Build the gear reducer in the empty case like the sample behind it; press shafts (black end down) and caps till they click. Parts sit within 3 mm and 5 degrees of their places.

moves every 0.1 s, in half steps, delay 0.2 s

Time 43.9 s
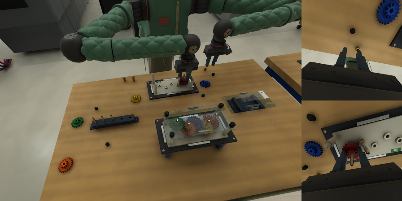C552 R540639392500600499401500485035e414576387 L585638422500600500401500485028e701581469

R499444501e501472501 L479490498
R499412501e503458503 L472494497
R492396497500500500486e496454507 L475502497
R462412478e466464519
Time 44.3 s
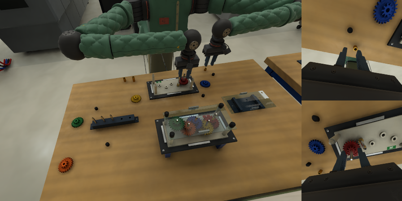C552 R540626392500600499401500485035e414571388 L581637422500600500401500485028e699580465

R433438457 L493500501
R410468443
R400488438
R400500435
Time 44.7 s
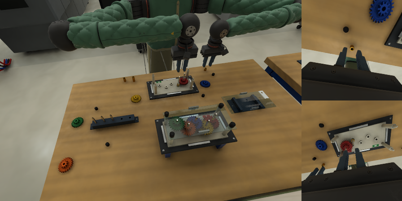C552 R526616383500600499401500485021e402565394 L580638422500600500401500485028e698580463

R400500435e427516543
R402500437
R402498437
R403500435
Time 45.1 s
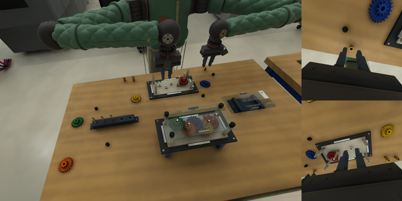C552 R508616371500600499401500485021e386569403 L579638422500600500401500485028e698580463

R403498435e456512535
R402498434e459508535
R403498435e461512532
R402500437e469516528
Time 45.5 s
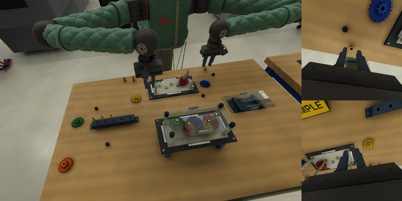C552 R488616357500600500401500485021e374571412 L579638422500600500401500485028e698580463

R402502437e476512524
R406506438e479510521
R406506435
R406512438
